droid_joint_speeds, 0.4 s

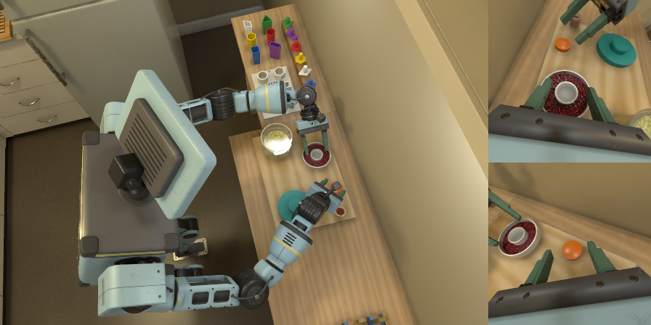R joints 83 7 -55 67 -134 51 2, 695 44 63, 54 52 -66, 69 -72 0, 63. L joints 87 25 -40 46 -86 84 -78, 665 201 65, 6 -75 -65, -100 -9 1, 64. Torso joints 417. Base. Camera 418 -425 1456, -2 41 -91, 99 -14 -8

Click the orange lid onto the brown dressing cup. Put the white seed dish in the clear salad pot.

[0.01, -0.16, -0.02, -0.35, 0.05, -0.19, -0.16, 0.43, 0.00, -0.06, -0.02, -0.17, -0.01, -0.04, -0.13, 0.42, 0.000, 0.000, 0.000, 0.000]
